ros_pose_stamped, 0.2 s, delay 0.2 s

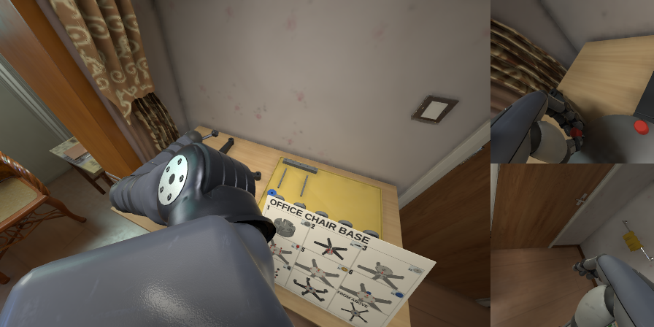R 462 -315 497, 0 0 -100, 100 0 0, 96, tips 15 -12 123, 21 106 124, 4 106 125, -13 107 122, -28 104 102. L 44 766 77, 0 2 -100, 23 -97 -2, 5, tips 15 -36 123, 25 -56 125, 6 -56 124, -10 -43 56, -22 -42 51. Base. Head 72 48. Camera 75 71 736, 21 64 -74, 95 -32 0
right_pose: {position: {x: 0.4622, y: -0.3149, z: 0.4970}, orientation: {x: -0.707, y: -0.707, z: -0.001, w: 0.001}}
right_gripper: {position: 0.0960}
right_thumb: {thumb_x: 0.0149, thumb_y: -0.0120, thumb_z: 0.1231}
right_index: {index_x: 0.0211, index_y: 0.1056, index_z: 0.1242}
right_middle: {middle_x: 0.0039, middle_y: 0.1063, middle_z: 0.1253}
right_ring: {ring_x: -0.0125, ring_y: 0.1067, ring_z: 0.1216}
right_little: {little_x: -0.0282, little_y: 0.1044, little_z: 0.1022}
left_pose: {position: {x: 0.0441, y: 0.7658, z: 0.0766}, orientation: {x: -0.993, y: -0.117, z: -0.002, w: 0.012}}
left_gripper: {position: 0.0052}
left_thumb: {thumb_x: 0.0147, thumb_y: -0.0357, thumb_z: 0.1233}
left_index: {index_x: 0.0251, index_y: -0.0561, index_z: 0.1248}
left_middle: {middle_x: 0.0056, middle_y: -0.0558, middle_z: 0.1244}
left_ring: {ring_x: -0.0099, ring_y: -0.0431, ring_z: 0.0558}
left_little: {little_x: -0.0217, little_y: -0.0418, little_z: 0.0510}
base: {forward: 0.0000, left: 0.0000, turn_left: 0.000}
head: {pan: 1.250, tilt: 0.838}

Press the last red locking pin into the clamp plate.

right_pose: {position: {x: 0.4624, y: -0.3115, z: 0.4978}, orientation: {x: -0.707, y: -0.707, z: 0.000, w: 0.000}}
left_pose: {position: {x: 0.0422, y: 0.7650, z: 0.0664}, orientation: {x: -0.993, y: -0.119, z: 0.000, w: 0.006}}
left_gripper: {position: 0.0144}
left_thumb: {thumb_x: 0.0145, thumb_y: -0.0305, thumb_z: 0.1236}
left_index: {index_x: 0.0260, index_y: -0.0617, index_z: 0.1250}
left_middle: {middle_x: 0.0060, middle_y: -0.0611, middle_z: 0.1245}
left_ring: {ring_x: -0.0100, ring_y: -0.0434, ring_z: 0.0555}
left_little: {little_x: -0.0213, little_y: -0.0418, little_z: 0.0511}
